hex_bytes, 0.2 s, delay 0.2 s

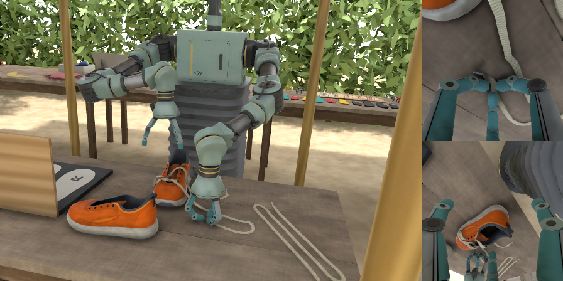R -140 406 1181, 6 100 -7, 98 -4 18, 142, tips 0 -82 146, 71 41 146, -71 41 147. L 11 542 877, 0 100 0, 47 0 88, 14, tips 0 15 132, 13 -7 132, -13 -8 132. Base. Camera 535, 1 32 95, 100 -5 0

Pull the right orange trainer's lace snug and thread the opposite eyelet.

800800800800800800000800800800800800800800800800800800800800800800FAA8007E88017ED80A8018108097FF800800800
